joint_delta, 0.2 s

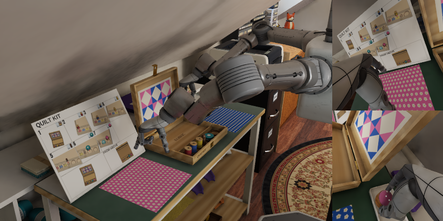R joints 85 44 -102 95 56 -30 52, 730 -40 91, 1 0 -100, 76 65 1, 23, tips 14 21 134, 16 73 135, 7 47 73, -11 44 64. L joints 69 100 -102 127 31 -50 100, 545 503 120, 0 0 -100, -90 -43 0, 73, tips 9 10 133, 17 -111 135, 7 -47 81, -11 -43 72. Torso joints 675. Base. Camera -113 1351 738, 52 -75 -40, -82 -57 0

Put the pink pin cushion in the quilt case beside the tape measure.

R468545523610411450567485t500515497i502486497m500500497r500501497 L500500500499500501500500t500500500i500498500m500500500r500500501 B500500500
